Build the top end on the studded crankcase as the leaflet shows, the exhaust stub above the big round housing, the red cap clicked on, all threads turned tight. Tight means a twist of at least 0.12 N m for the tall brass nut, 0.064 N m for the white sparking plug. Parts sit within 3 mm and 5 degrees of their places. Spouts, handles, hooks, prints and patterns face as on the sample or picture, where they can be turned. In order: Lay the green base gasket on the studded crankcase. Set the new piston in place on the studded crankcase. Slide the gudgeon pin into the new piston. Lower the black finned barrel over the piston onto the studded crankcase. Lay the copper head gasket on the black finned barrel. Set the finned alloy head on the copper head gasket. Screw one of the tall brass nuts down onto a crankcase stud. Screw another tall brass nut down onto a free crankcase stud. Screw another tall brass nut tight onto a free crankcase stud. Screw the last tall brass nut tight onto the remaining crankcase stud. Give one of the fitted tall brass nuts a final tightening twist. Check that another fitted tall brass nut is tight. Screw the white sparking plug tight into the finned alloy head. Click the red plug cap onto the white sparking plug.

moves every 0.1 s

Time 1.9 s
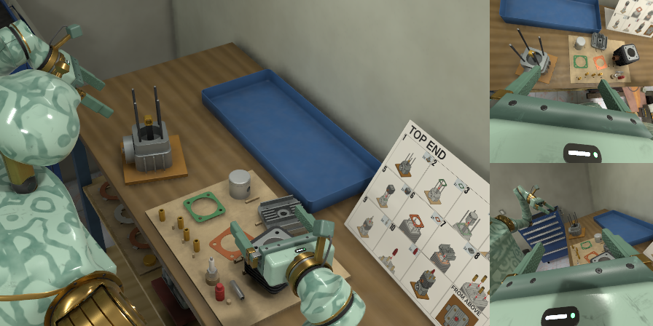C540 R513697449460507591592509539110e503751371 L431703545566573516529494405110e345713549

hold
R499496499e501493489 L499496499e497494499
R499488499e503477473 L499489499e491483497
R498480498e503463465 L498480499e488472495
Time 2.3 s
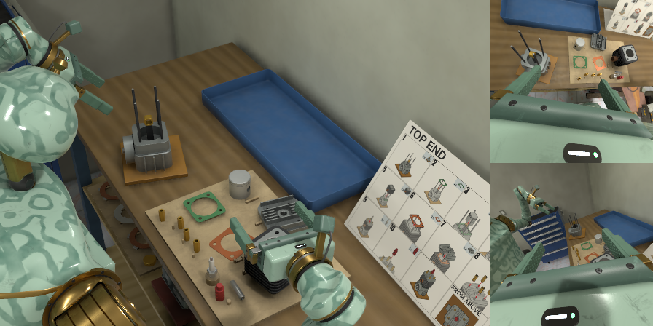C540 R513694449460507591591509540110e504747366 L431699545566573516529494404110e343710549

R499475498e503456467 L498474499501500499500e488466495
R500474499e503456472 L499474499e490465496
R502476500e502459476 L500477500500500500500e492467497
R502482501500501500500e499463479 L501482501e494473497
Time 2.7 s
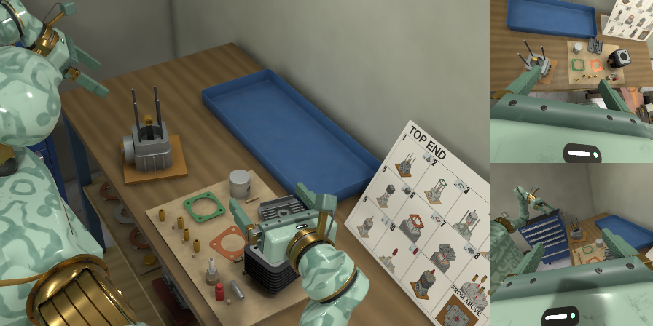C540 R512684449459507591591509540110e506728354 L431690545567573516529495404110e338695547

R502491501e498471482 L501491501e496484497
R501498500e499484488 Le498494499
Re500496495
hold
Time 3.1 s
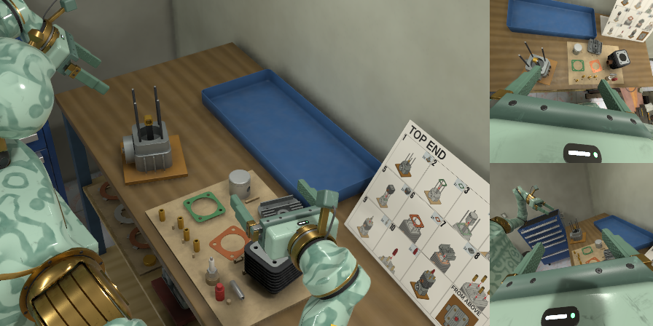C540 R513683449460507591592509539110e505721349 L431688545567573516529494404110e337691546

hold
hold
R499499500
B501499500
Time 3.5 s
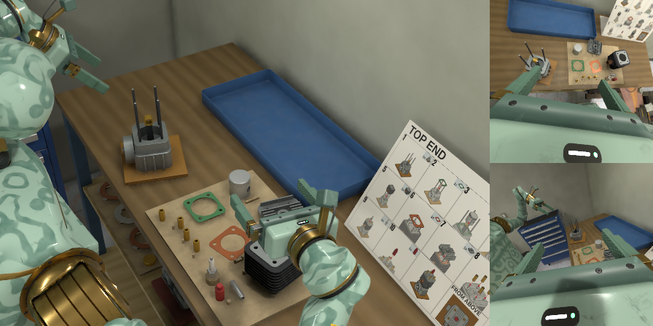C540 R513682449460507591592509539110e505721349 L431688545567573516529494404110e337691546

B501497501
B502496501
B503495501
B504494501
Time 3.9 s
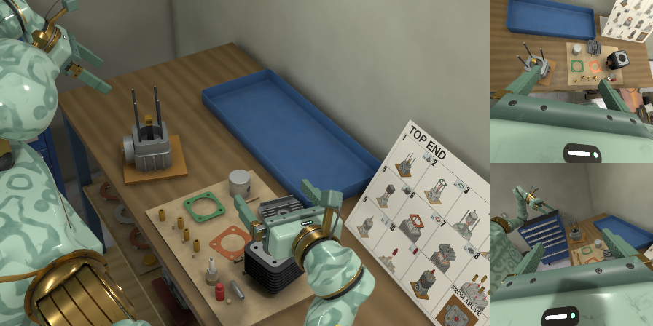C540 R515682449460507591591509539110e507721348 L433688544567573516529494405110e339691545

B504493502
B504493502
B505492502
B505491502
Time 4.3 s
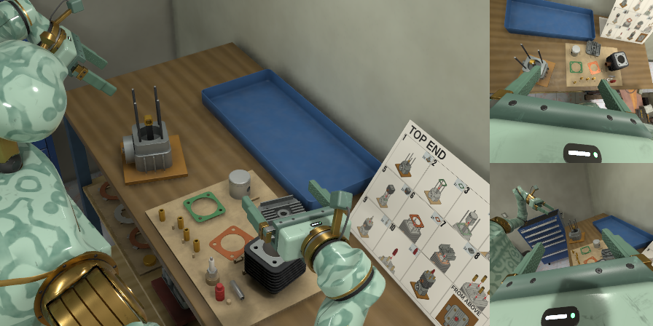C540 R518682448459507591591508540110e511721348 L435688543567573517530494405110e341691544

B505491502
B505491502
B505491503
B505491503
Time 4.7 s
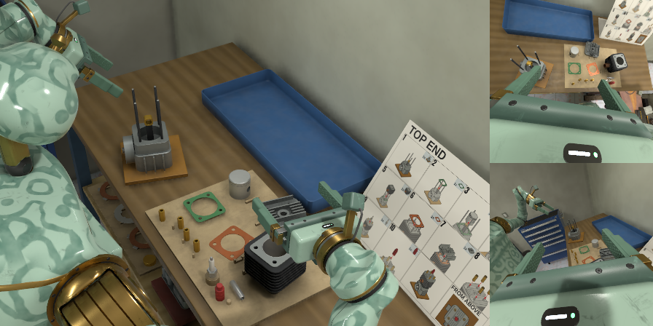C540 R522682447459507591591509541110e515721347 L439688542566573517531494405110e345691541

B505491502
B505492501
B504493502
B504494502
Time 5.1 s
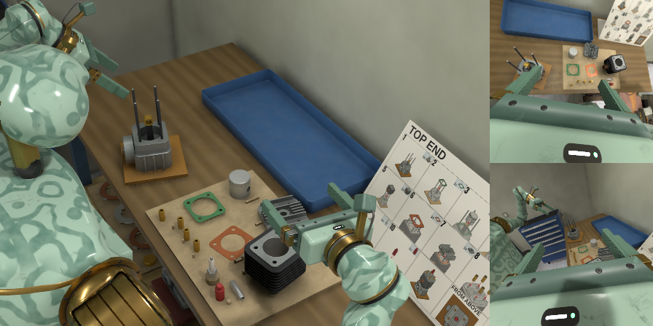C540 R526682446458507591591509541110e519721346 L442688540566573517531494405110e348691540

B503495501
B502496501
B502497501
B501498501
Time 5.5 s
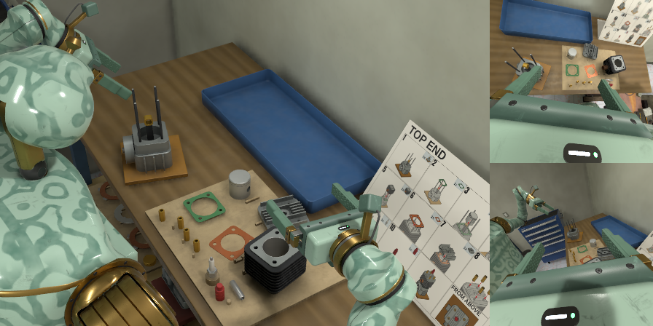C540 R527682446458507590591509541110e522721345 L443688540566573518531494405110e349691539

hold
hold
B501499500
hold
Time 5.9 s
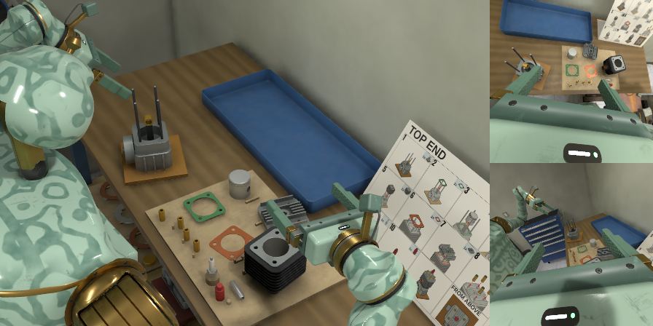C540 R527682446458507590591508541110e522721345 L443688540566573518531494405110e349691538

B501498500
hold
B501498501
B502497501
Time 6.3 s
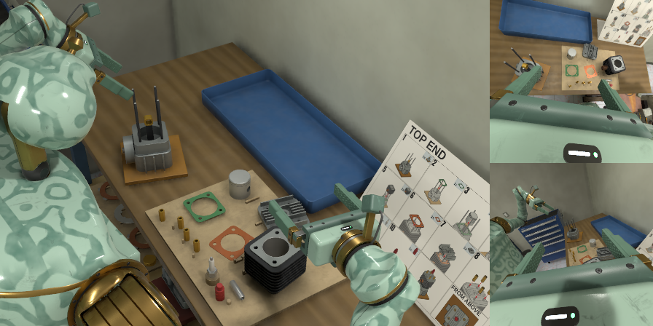C540 R528682445458507590591508542110e523721345 L444688539566573518532494405110e350691538

B502496501
B502496501
B502497501
B502496501
